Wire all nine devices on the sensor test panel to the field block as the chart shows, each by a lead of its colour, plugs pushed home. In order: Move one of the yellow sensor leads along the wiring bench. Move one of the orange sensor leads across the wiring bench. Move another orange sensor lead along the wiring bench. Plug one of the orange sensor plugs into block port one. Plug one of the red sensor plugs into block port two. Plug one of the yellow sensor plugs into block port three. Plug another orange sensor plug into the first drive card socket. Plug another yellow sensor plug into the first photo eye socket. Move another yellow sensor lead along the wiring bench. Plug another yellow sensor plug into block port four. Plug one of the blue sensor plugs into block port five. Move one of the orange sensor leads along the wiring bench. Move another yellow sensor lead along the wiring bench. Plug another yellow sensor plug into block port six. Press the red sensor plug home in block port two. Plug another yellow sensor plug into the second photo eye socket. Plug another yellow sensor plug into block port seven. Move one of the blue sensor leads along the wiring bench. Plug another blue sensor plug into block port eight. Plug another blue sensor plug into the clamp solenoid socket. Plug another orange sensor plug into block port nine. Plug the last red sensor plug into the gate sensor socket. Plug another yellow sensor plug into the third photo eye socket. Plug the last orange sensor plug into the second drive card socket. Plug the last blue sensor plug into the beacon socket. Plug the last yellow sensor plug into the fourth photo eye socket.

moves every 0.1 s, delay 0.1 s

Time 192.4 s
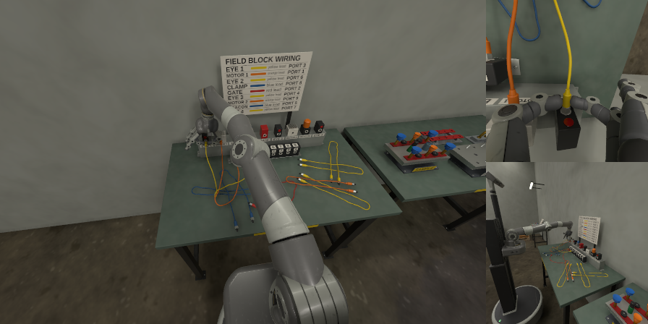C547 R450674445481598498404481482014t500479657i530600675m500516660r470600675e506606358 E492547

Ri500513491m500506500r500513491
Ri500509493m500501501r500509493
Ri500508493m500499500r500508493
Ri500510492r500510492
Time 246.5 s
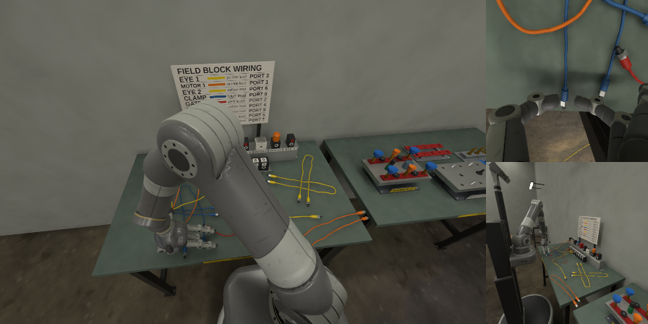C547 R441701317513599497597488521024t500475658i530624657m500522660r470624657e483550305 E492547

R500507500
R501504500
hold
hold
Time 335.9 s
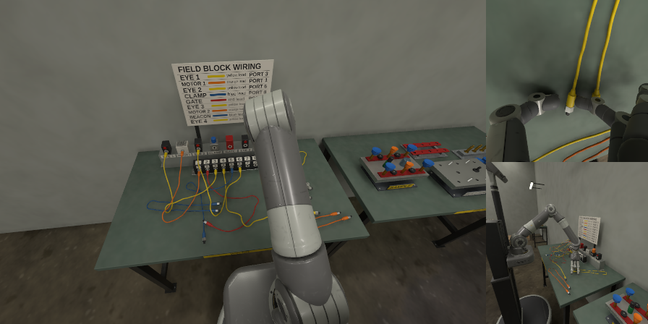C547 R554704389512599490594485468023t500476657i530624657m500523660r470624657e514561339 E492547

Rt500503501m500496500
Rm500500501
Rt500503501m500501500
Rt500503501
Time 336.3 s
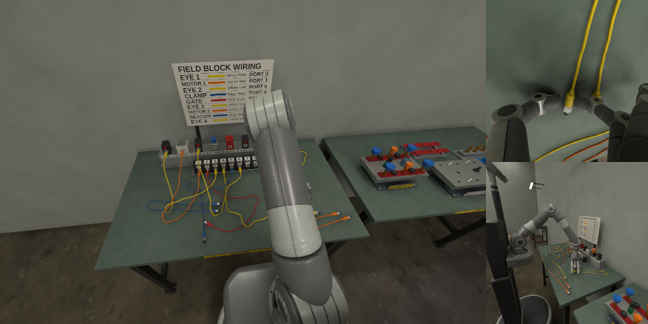C547 R553704389512599490594485468019t500479657i530624657m500522660r470624657e514561339 E492547

Rt500503501
Rt500503501
Rt500503500
hold
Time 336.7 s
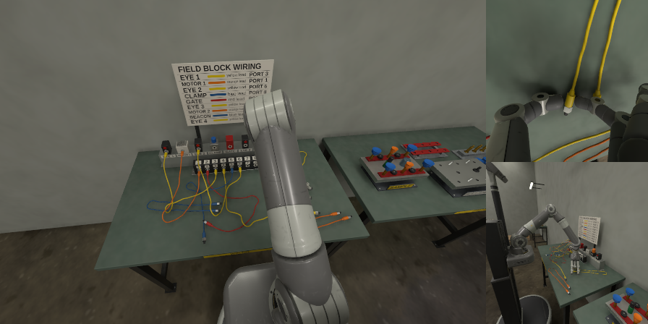C547 R553704389512599490594485468017t500483657i530624657m500523660r470624657e514561339 E492547

Rt500502500
Rt500502501
Rt500502501
Rt500502501
Rt500502500
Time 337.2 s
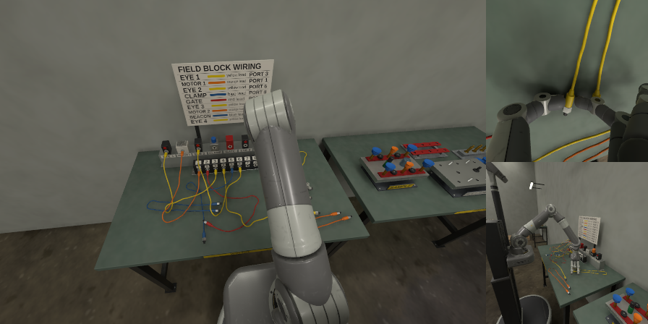C547 R554704389512599490594485468014t500486657i530624657m500523660r470624657e514561339 E492547

Rt500502500
Rt500502500
Rt500502500
Rt500502500
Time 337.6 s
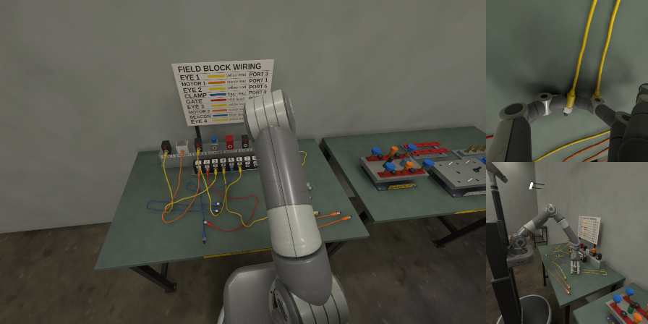C547 R554704389512599490594485468012t500488657i530624657m500523660r470624657e514561339 E492547

hold
Rt500502500
Rt500498500
Rt500500499i500498502m500495498r500498502
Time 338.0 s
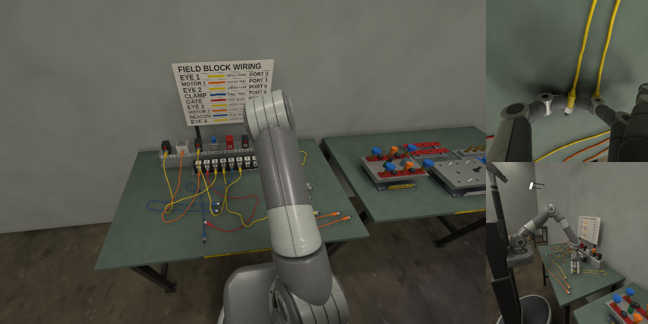C547 R554704389512599490594485468011t500489657i530624657m500523660r470624657e514561339 E492547

Ri500497503r500495504
Rr500494505
R500499500i500497502r500495504
R500494500t500501499r500497503
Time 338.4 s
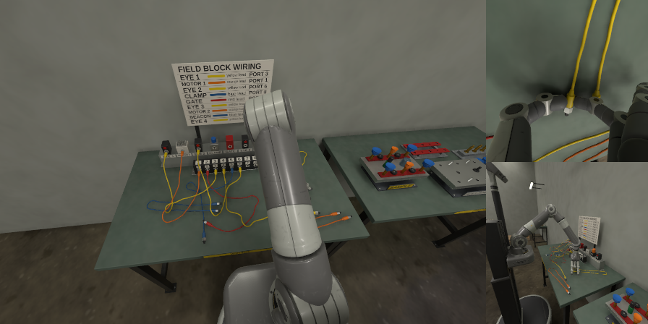C547 R554704389512599490594485468009t500488657i530622660m500520659r470620661e514561339 E492547

R499488499500499500500i500499501r500498502
R494480498500493499500t500502499i500496503m500497499r500497502
R488474497500486498500i500495504m500496499
R480474495499477497500t500503499i500497502r500497502
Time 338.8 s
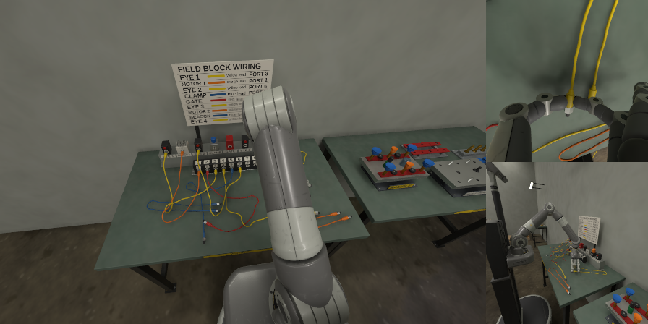C547 R551696388515599492596484479007t500489657i530617663m500519659r470616664e512555333 E492547

R473475494499468496500t500504498i500496503m500495498r500498502
R469477493500464495500i500496503m500494498r500497502
R468478492501462495500t500505498i500496503m500493497r500497502
R469478491501462495500t500505497i500497502m500492496r500497502
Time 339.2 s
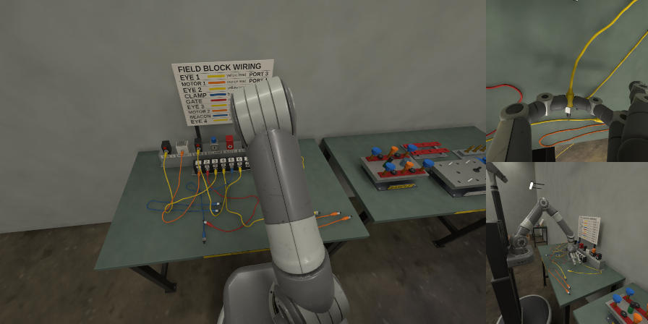C547 R538685386523597503592477531007t500489657i530613666m500519659r470612667e508545319 E492547

R469477492502462495500t500506497i500497502m500491496r500497502
R469478493503462496500i500497502m500490495
R470480493503462497500t500507496i500497502m500489495r500497502
R475484497503462497500i500497502m500488495r500497502
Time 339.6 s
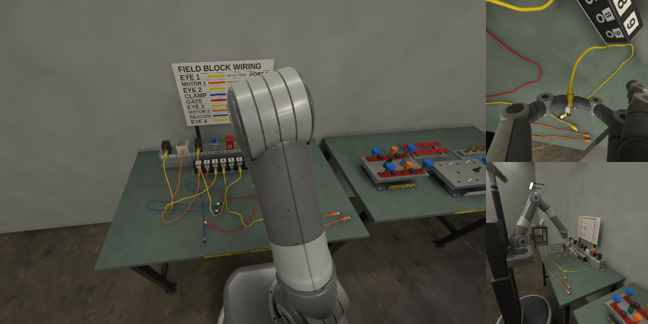C547 R525675383522595522557470577007t500489657i530610668m500519659r470610668e510536303 E492547

R481489502504463498500
R488495506504466499500t500509495i500497501m500487494r500497502
R493498509503470500500i500497501m500486492r500497502
R496499509503474500500t500510494i500497502m500485492r500497502
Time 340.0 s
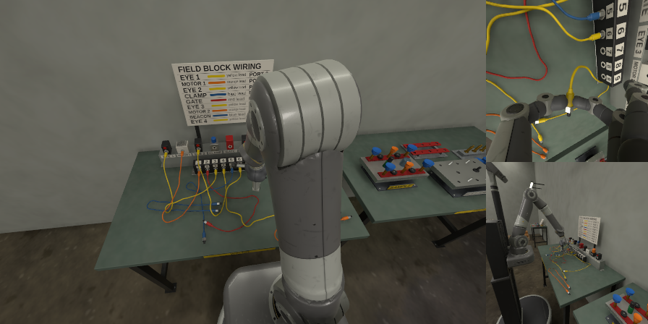C547 R518672386509593535509464593007t500489658i530606670m500519660r470606671e518532298 E492547

R498500507503480501500i500498502m500484491r500497501
R498500505502484501500e516499504
R498500505501486501500t500511493i500497501m500482491r500497501e515500504
R498500505501486501500e519500505
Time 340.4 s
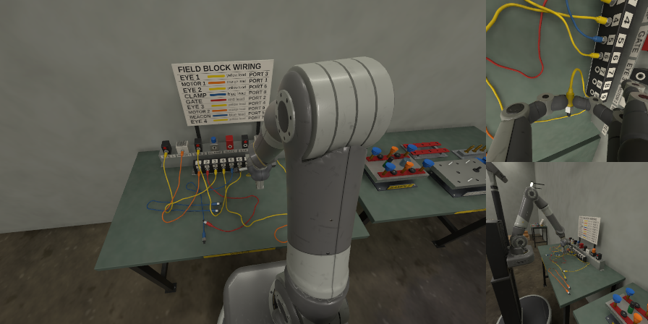C547 R516672388498592540483461590007t500490658i530603672m500519660r470603672e525532300 E492547

R499500505502486501500t500512492i500498501m500481489r500497502e522500506
R498500504502486501500i500497501m500480488e523501506
R498501504501486502500t500513492i500496502m500479488r500497502e524502506
R498500505501487502500e525503506
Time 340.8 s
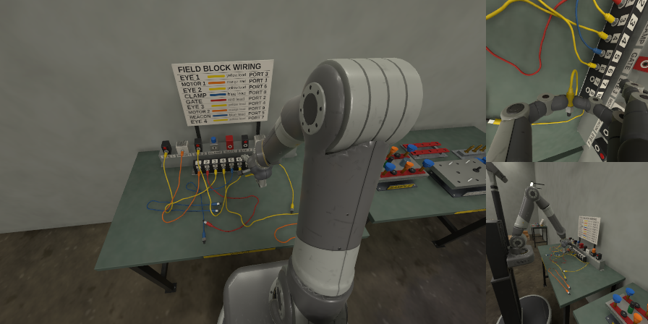C547 R515672390489591540464458583006t500490658i530599674m500520660r470600674e534532302 E492547

R498500505502487501500t500514491i500497501m500477487r500497501e526503506
R498500504502487501500e525504507
R497500505501485502500t500514490i500497501m500477486r500497501e527506508
R497500507501482502500e531508509
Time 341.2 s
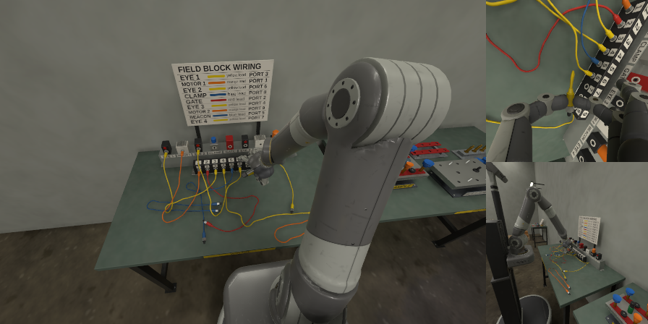C547 R514672393479590539448456573006t500490658i530596675m500520661r470597675e545534305 E492547

R497500507502479503500e534511510
R497500507502478503500e535513511
R496504509502473503500
R495511512502466504500
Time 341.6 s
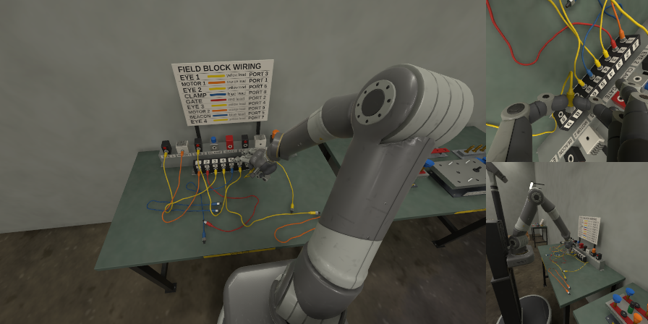C547 R512672395466588533429453553006t500490658i530595675m500520661r470596675e555537308 E492547

R495520513502464505500e543541537
R495529513501464506500e525544544
R493533514500468506500e513546545
R494533517500475505500e510547541
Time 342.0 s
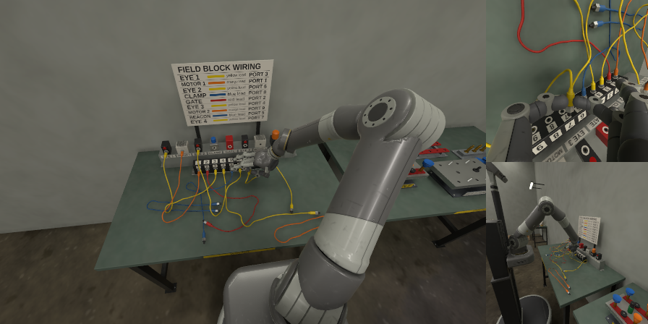C547 R509682400447584511416446508006t500490658i530595675m500520661r470596675e572554323 E492547

R497529519500485505500
R498524521500494505500
R497517518500499504500
R498511513500500502500
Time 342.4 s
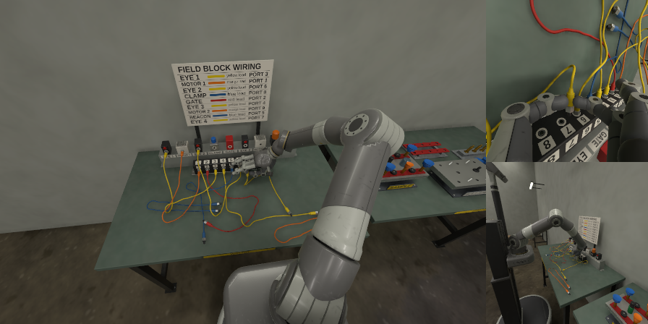C547 R507695410439579499421439492006t500490658i530595675m500520661r470596675e576576340 E492547

R499506507
hold
hold
R501500500
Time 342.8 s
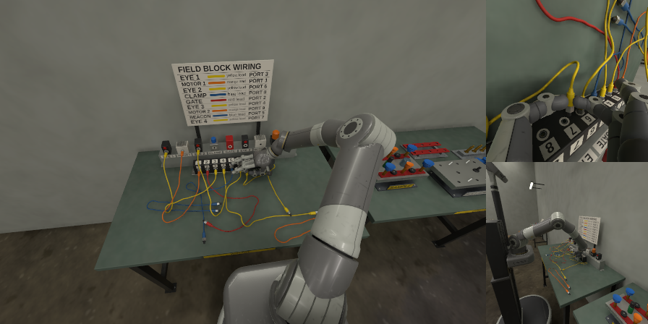C547 R507696412439579499421439492006t500490658i530595675m500520661r470596675e576578341 E492547

R501500501499499500500
R501500502498498500500
R502500503497497500500
R503500504496496500500
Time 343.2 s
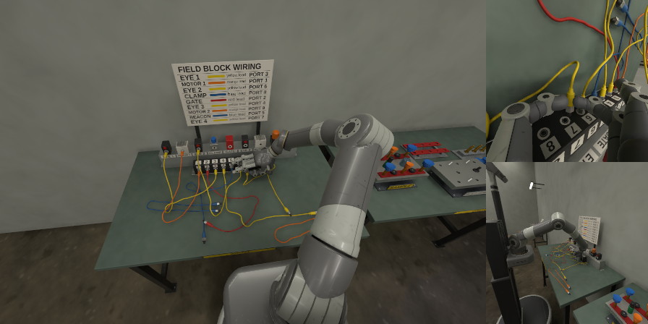C547 R508696412439579495422438492006t500490658i530595675m500520661r470596675e575580343 E492547

R503499504495496499500
R503499504494496499500
R502500504495496499500
R502501505496497499500
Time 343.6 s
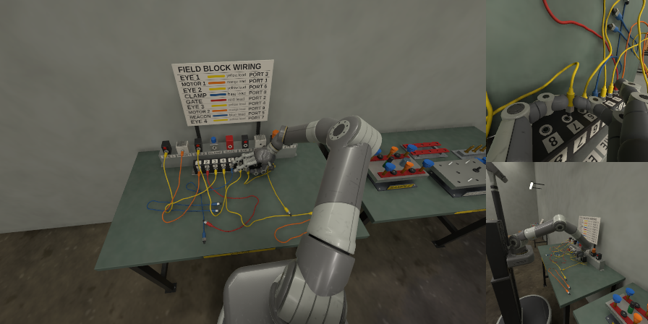C547 R509696414440579485422439492006t500490658i530595675m500520661r470596675e572584347 E492547

R500501505498498500500
R499501506499499500500
R499501506
R498501507
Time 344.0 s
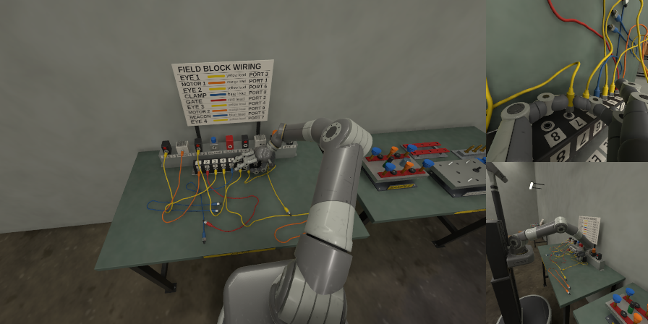C547 R509696416441578482422438492006t500490658i530595675m500520661r470596675e569587349 E492547

R498500508
R498500510
R499500511
R499500510
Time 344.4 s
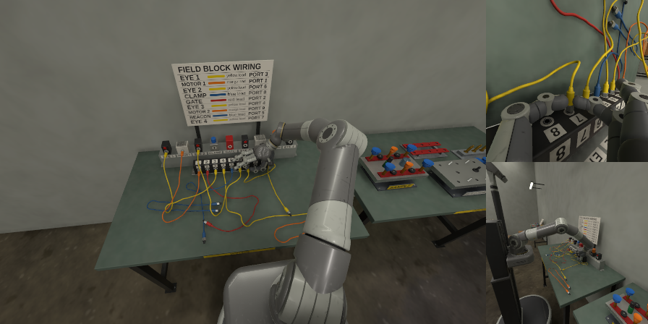C547 R509696419440578481422438492006t500490658i530595675m500520661r470596675e568589351 E492547

R500499508
hold
hold
R500499503
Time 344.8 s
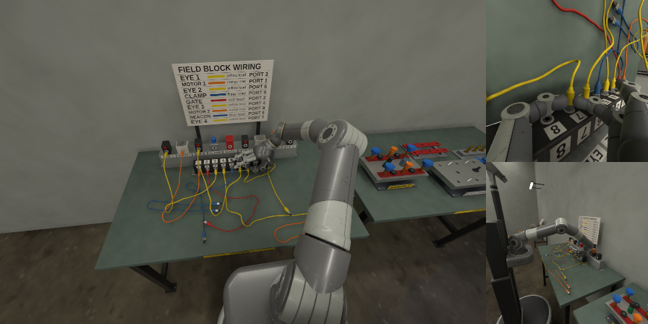C547 R509696420440578483422438493006t500490658i530595675m500520660r470596675e569589351 E492547

R501500500t500511493i500499501m500482490r500499501
R501500499t500504498i500500501m500493497r500499500
Rt500499500i500500499m500501500r500499500
Rt500498500i500500499m500502500r500500499
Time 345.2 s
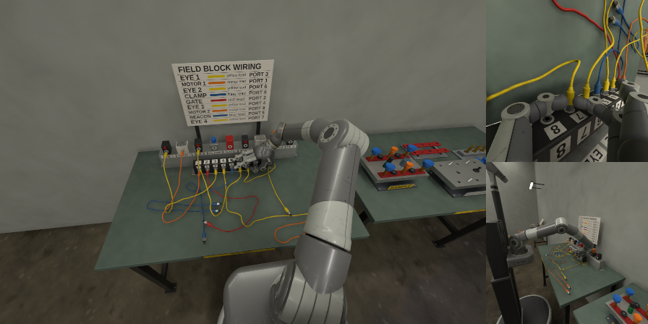C547 R509696419440578483422438492006t500490658i530595676m500520661r470596675e569588350 E492547

Rt500496500m500504500r500501500
Rt500495500i500501500m500505500
Rt500484501i500515493m500506500r500512494
Rt500483501i500517491m500502500r500517490
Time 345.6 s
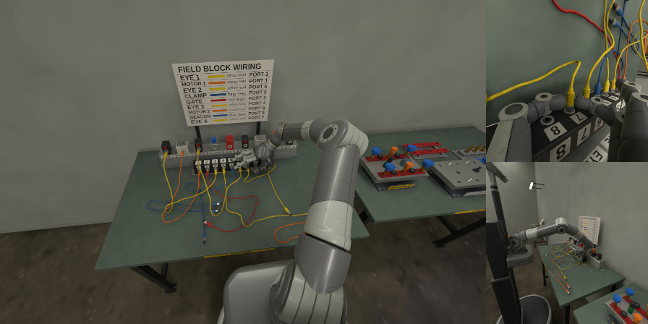C547 R509696419440578483421439492014t500486658i530596675m500524661r470597675e569588350 E492547

Rt500484500i500520488m500499500r500516490
Rt500490498i500516489m500497499r500514490
Rr500510493
Rt500498499i500507494m500498500r500508494
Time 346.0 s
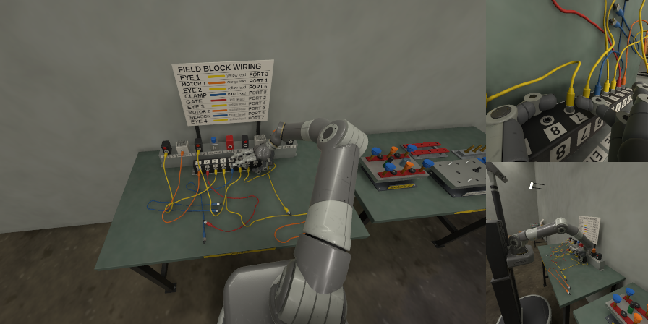C547 R509697419441579483421439492031t500469657i530621660m500523660r470618662e569588350 E492547

R501499500t500501500m500499500r500506496
R503497499t500502500
R505494496t500503500r500502498
R506487489500499498500t500504500
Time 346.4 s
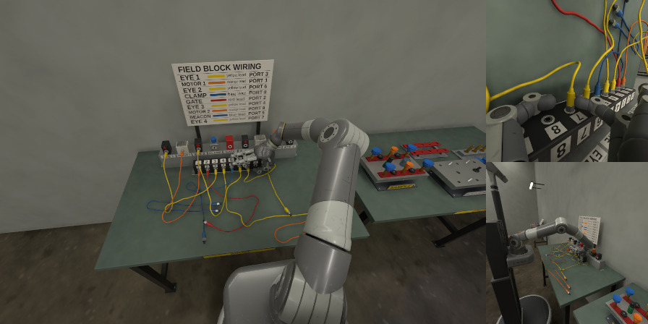C547 R510695418441579482421439492029t500470657i530624657m500523660r470624658e569587349 E492547

R506481483500499496500t500505501
R502476477500499493500
R496474473501498491500
R482476474502494491500
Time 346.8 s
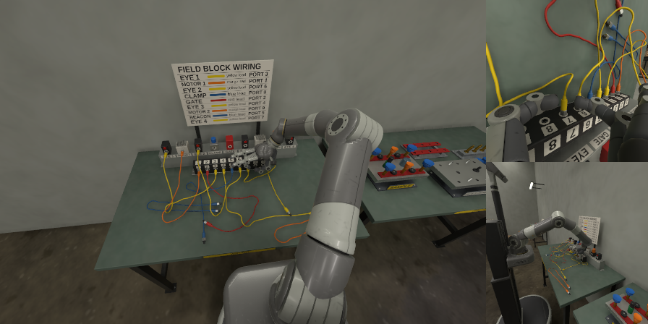C547 R511686408449584483416447490025t500474658i530624657m500523660r470624657e567571341 E492547

R468480476502490493500
R456485479502486494500
R450488480502484495500
R447490480503484495500
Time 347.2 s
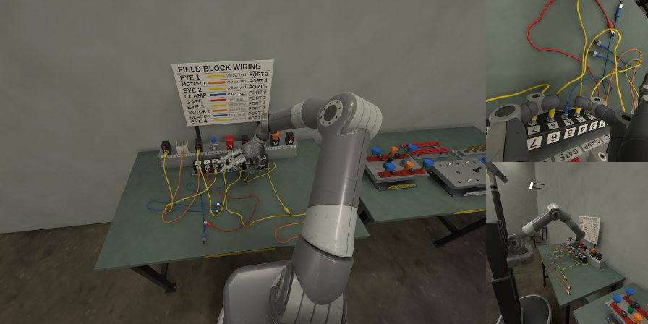C547 R493678398461589477415456471024t500475658i530624657m500523660r470624657e554562339 E492547

R447492481504484496500
R446495481504484497500
R446498481504484497500
R447499481505484497500
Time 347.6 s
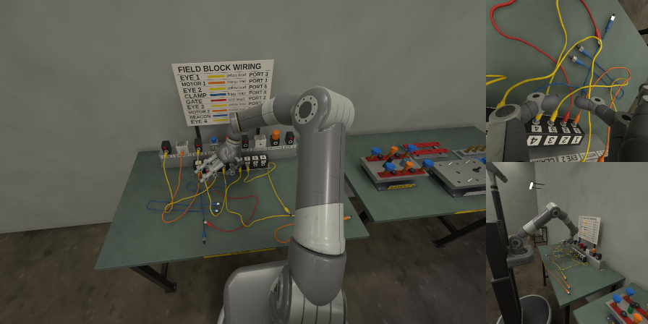C547 R473676391471592475422462451024t500475658i530624657m500523660r470624657e543560340 E492547

R447500480505484497500
R447500480505484498500
R446500480505483498500
R446500480506483498500
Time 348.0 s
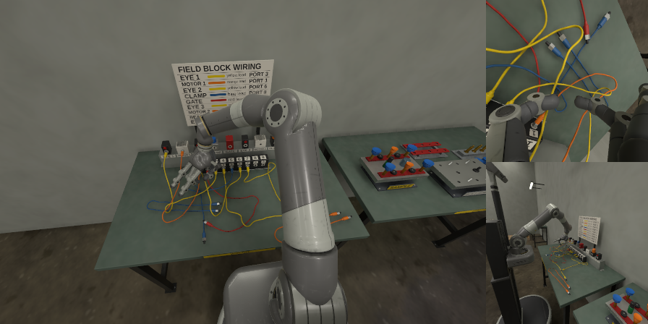C547 R446676381483596476438471427024t500475658i530624657m500523660r470624657e522562341 E492547

R446500480506484499500
R447502481506484500500
R448506481506484500500
R448511481505484500500
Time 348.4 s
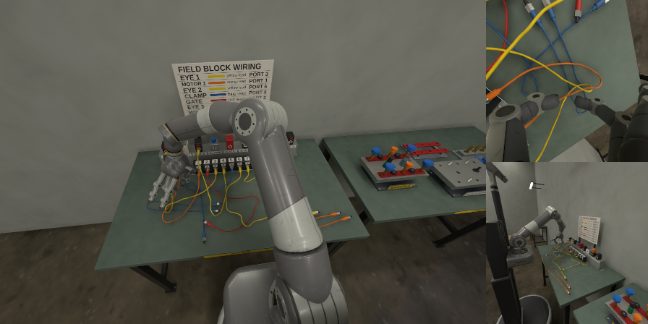C547 R422678373490598481458479412024t500475658i530624657m500523660r470624657e505567340 E492547

R449515481505485501500
R452516482506485501500
R457514484506486501500
R467511488504490502500
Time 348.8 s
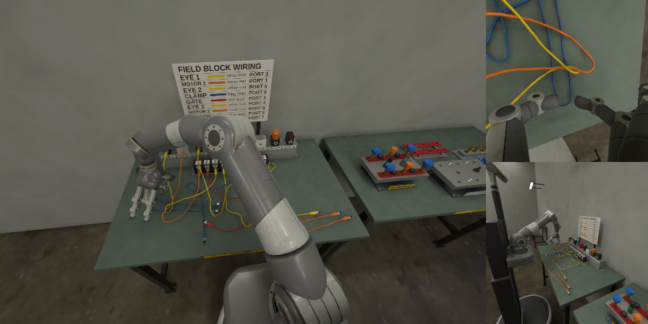C547 R400684365494599487480486403024t500475658i530624657m500523660r470624657e487576338 E492547

R479507492502494502500
R491503497501497501500
hold
hold
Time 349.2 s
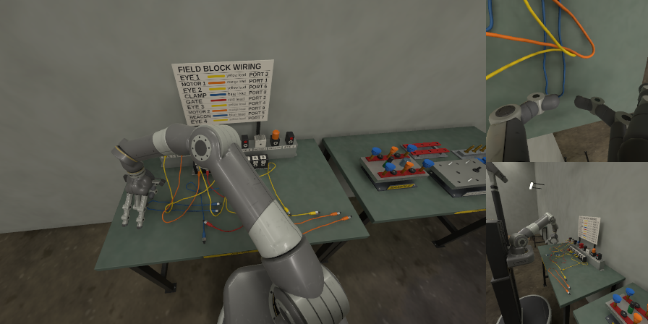C547 R395687363494599488486487402024t500475658i530624657m500523660r470624657e483579337 E492547

hold
R500499500
R500501500t500502500m500498500
R500507500t500501499i500499501m500495498r500499501
R499515499501501500500t500502500i500501500m500498500r500501500
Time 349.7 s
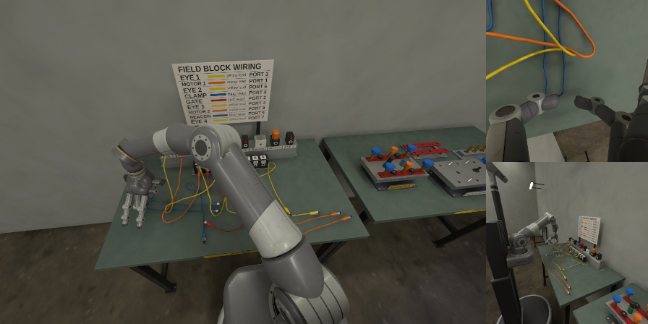C547 R394687363493599488486487402023t500476658i530624657m500522660r470624657e483580337 E492547

R498525499501503500500t500503499i500498502m500495498r500498502
R498532498500503500500t500501500i500500499m500501501r500501500
R499531499500502501500
R499523499501502501500i500505496
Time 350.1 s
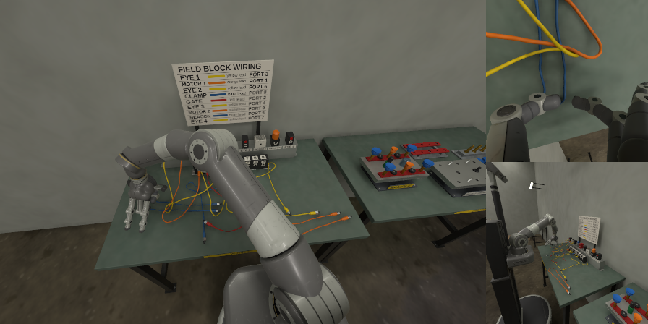C547 R394699363493599489483488402018t500477658i530621660m500519659r470625657e480586338 E492547

R500513499i500503497
R501507499
Ri500504496
R501502500i500505496
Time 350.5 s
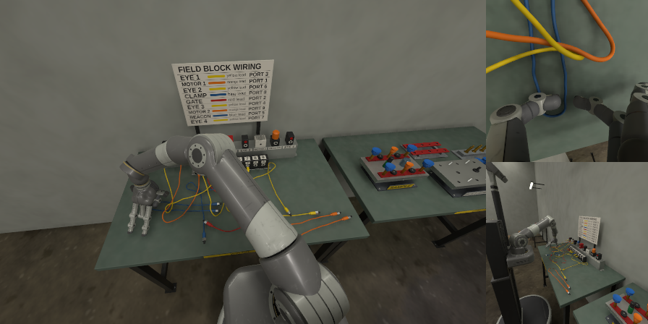C547 R393704363492599490481489402019t500478657i530620662m500520660r470624658e479587339 E492547

R501502500499500500500
R501502500t500504501m500496500
Rt500505501m500495500
Rm500495500
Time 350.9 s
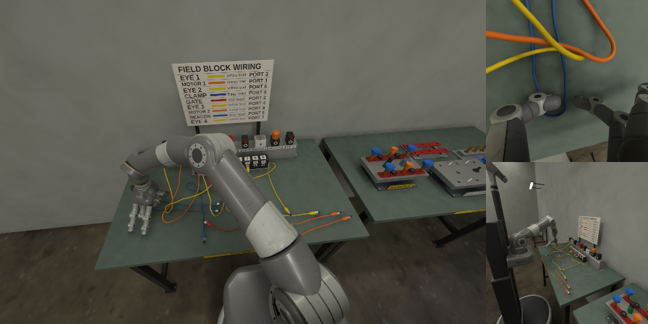C547 R393704363492599490481489402016t500479658i530624657m500519660r470624658e480587339 E492547

Rt500504500m500495500
Rt500504500m500495500
Rt500504500m500495500
Rt500504500m500495500
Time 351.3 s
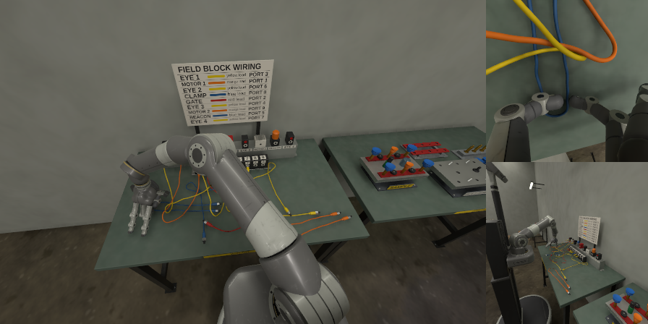C547 R393704363492599490481489402007t500482658i530625657m500512660r470624658e480587339 E492547

Rt500504500m500495500
Rt500505500m500495500
Rm500495500
Rt500505499m500495500
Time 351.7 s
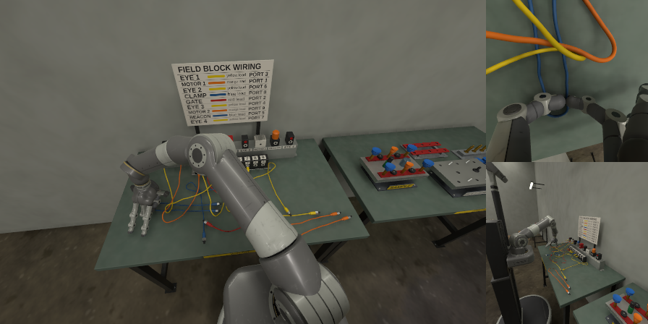C547 R393704363492599490481489402000t500486658i530625657m500507660r470624658e480588339 E492547

Rt500505499
Rt500505499
Rt500501499m500498499r500501499
Rt500506496i500498502m500489494r500499501
R500500500498500500500t500512492i500494505m500481488r500496504
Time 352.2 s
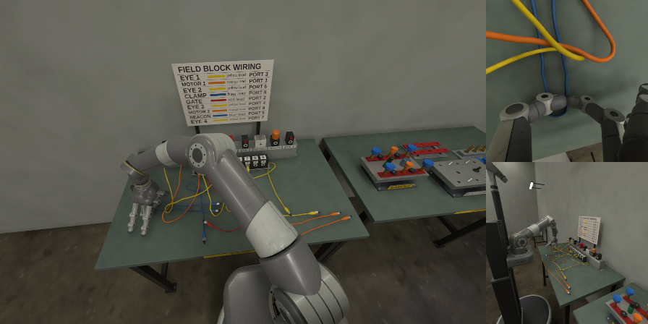C547 R393704363492599490481488402000t500488659i530625657m500507661r470623658e480588339 E492547

R500496500496500500500t500516489i500492506m500476483r500492506
R501490500494500501500i500492506r500491507
R501486500493500502500t500515490i500492506r500492506
R500487500494500501500i500492505r500492505
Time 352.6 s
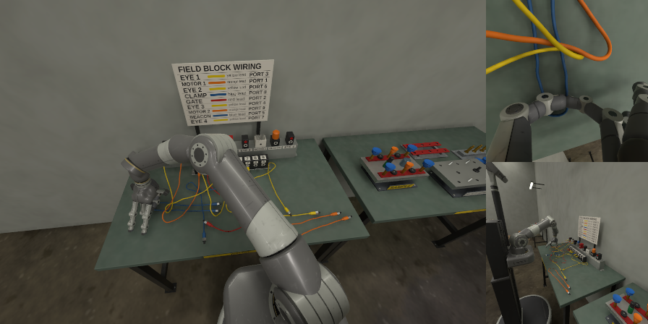C547 R394701362491598483481482403000t500489658i530616664m500504660r470615665e482588341 E492547

R500491500495500501500i500492505r500492505
Ri500492505r500492505
Rt500510494i500492505m500487491r500492505
Ri500493504r500495503
